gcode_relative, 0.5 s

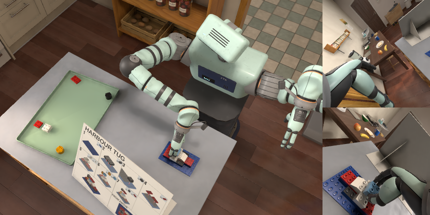R 513 7 74, 0 -1 -100, 100 0 0, 26, tips 12 19 104, 17 58 105, 3 59 105. L 370 331 336, 0 0 -100, -97 -26 0, 81, tips 13 10 103, 18 -89 104, 3 -90 105. Base. Camera 945 186 1199, -44 -26 -86, -51 86 0

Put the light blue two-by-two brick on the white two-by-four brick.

T1 G91 G1 X0.1 Y2.7 Z-4.2 A0.1 B-0.2 C0.0 S11.1
T1 M100 (thumb) 0.2 4.0 -2.3
T1 M100 (index) -0.6 -2.9 -0.8
T1 M100 (middle) 0.8 -2.3 -0.5
